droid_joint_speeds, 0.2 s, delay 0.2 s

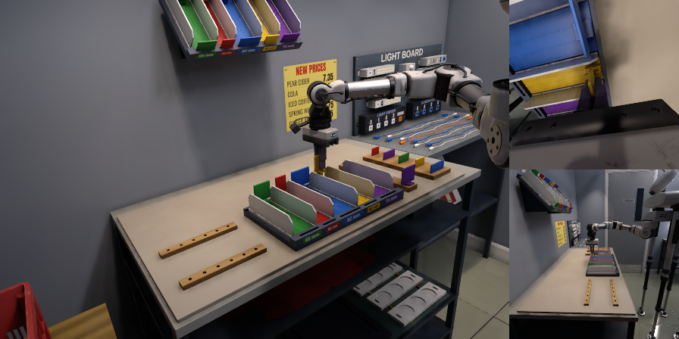R joints 45 99 -89 103 -81 89 -33, 740 59 104, 1 0 -100, 100 1 1, 4. Torso joints 637. Base. Camera -8 740 484, 81 -47 -36, -53 -84 -9

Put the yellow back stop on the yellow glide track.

[0.00, -0.03, -0.04, 0.01, -0.04, -0.03, 0.01, 1.00, 0.000, 0.000, 0.000, 0.00]
